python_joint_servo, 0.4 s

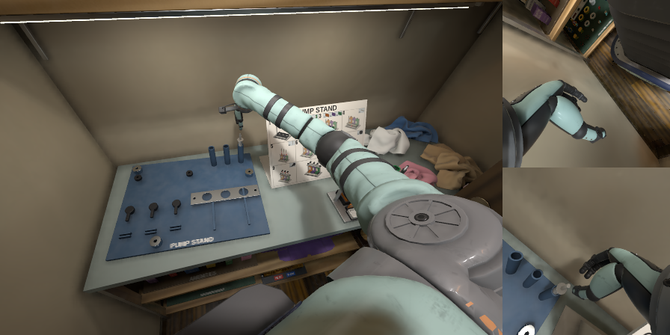R joints 52 44 -30 70 59 -89 69, 633 -341 1031, 0 0 -100, 93 -36 0, 24, tips 13 21 104, 20 57 105, 5 57 105. L joints -38 8 -3 86 10 -45 1, 25 326 611, -48 23 -85, -86 5 50, 39, tips 13 -4 104, 12 -75 105, 6 -36 62. Torso joints 352. Base. Head -31 46. Camera 77 -43 1482, 57 -36 -74, -52 -85 2
right.servo_j([0.911, 0.764, -0.525, 1.229, 1.038, -1.545, 1.212])
right.gripper.move(0.024)
right.move_thumb(0.013, 0.021, 0.104)
right.move_index(0.020, 0.057, 0.105)
right.move_middle(0.005, 0.057, 0.105)
left.servo_j([-0.665, 0.133, -0.060, 1.500, 0.174, -0.782, 0.015])
left.gripper.move(0.039)
left.move_thumb(0.013, -0.004, 0.104)
left.move_index(0.012, -0.075, 0.105)
left.move_middle(0.006, -0.036, 0.062)
torso.move(0.352)
base.move(0.000, 0.000, 0.000)
head.move(-0.548, 0.803)

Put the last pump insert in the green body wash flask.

right.servo_j([0.865, 0.736, -0.547, 1.196, 0.969, -1.450, 1.193])
right.move_middle(0.005, 0.058, 0.105)
